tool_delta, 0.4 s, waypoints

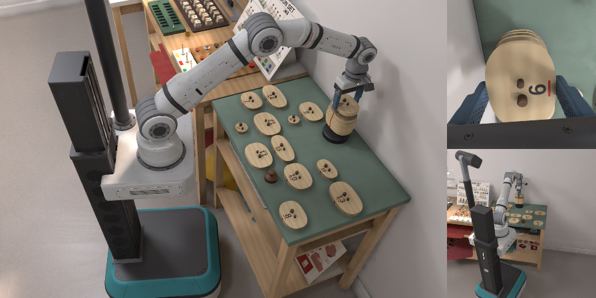R 454 990 1080, 0 100 0, -93 0 -37, 78. Base. Camera 1156, 1 76 65, 100 -1 0

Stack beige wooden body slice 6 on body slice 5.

R499500502500500500489 B500500500
